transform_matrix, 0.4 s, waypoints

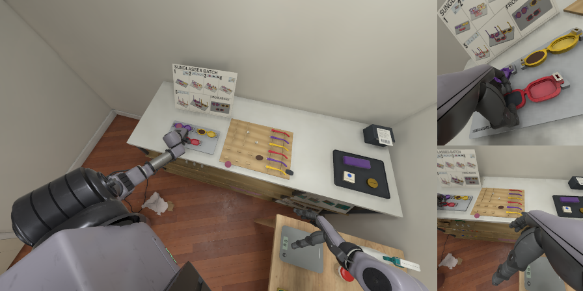R 365 -174 1145, -43 37 -82, 90 28 -34, 96, tips 15 -12 123, 26 105 124, 5 106 125, -16 106 122, -40 102 103. L 364 523 843, -1 -2 -100, -74 -68 2, 13, tips 16 -26 109, 23 -66 110, 5 -43 73, -11 -40 65, -27 -38 58. Base. Head 46 65. Camera 202 43 1727, 29 30 -91, 71 -70 0
right matrix: -0.105 0.898 -0.428 0.365 0.884 0.282 0.374 -0.174 0.456 -0.339 -0.823 1.145; gripper: 0.096; thumb: 0.015 -0.012 0.123; index: 0.026 0.105 0.124; middle: 0.005 0.106 0.125; ring: -0.016 0.106 0.122; little: -0.040 0.102 0.103
left matrix: 0.675 -0.737 -0.007 0.364 -0.737 -0.675 -0.015 0.523 0.007 0.016 -1.000 0.843; gripper: 0.013; thumb: 0.016 -0.026 0.109; index: 0.023 -0.066 0.110; middle: 0.005 -0.043 0.073; ring: -0.011 -0.040 0.065; little: -0.027 -0.038 0.058
base: 0.000 0.000 0.000
head: 0.794 1.137

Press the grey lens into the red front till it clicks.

left matrix: 0.671 -0.741 -0.005 0.363 -0.741 -0.671 -0.005 0.526 0.000 0.007 -1.000 0.845; gripper: 0.005; thumb: 0.016 -0.031 0.109; index: 0.022 -0.057 0.110; middle: 0.005 -0.043 0.075; ring: -0.012 -0.040 0.066; little: -0.027 -0.038 0.059
